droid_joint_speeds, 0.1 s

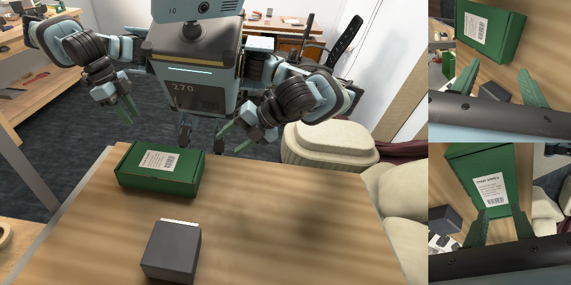R joints 145 39 -98 106 -58 74 -27, 466 -92 238, -1 38 -93, -100 -3 0, 36. L joints 116 60 -69 105 121 -79 -131, 489 208 221, 2 -64 -76, -4 76 -64, 60. Torso joints 386. Base. Camera 954 248 627, -74 -13 -66, -20 98 3

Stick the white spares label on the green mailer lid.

[0.00, -0.02, 0.00, -0.02, 0.00, 0.00, 0.00, 0.67, -0.01, 0.00, 0.00, -0.02, 0.00, 0.00, -0.02, 0.46, 0.000, 0.000, 0.000, 0.00]
